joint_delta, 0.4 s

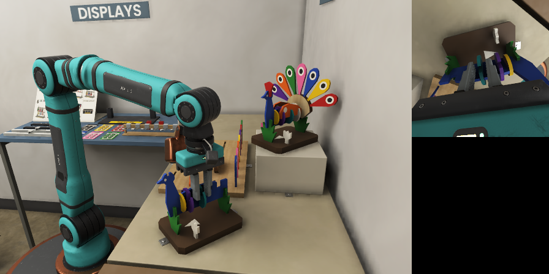R joints 48 0 99 0 80 -156, 465 -443 963, 0 0 -100, -95 -32 0, 22. Camera 332 -1068 1351, 22 91 -35, 97 -24 -4

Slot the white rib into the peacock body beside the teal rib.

R483485446500569543500
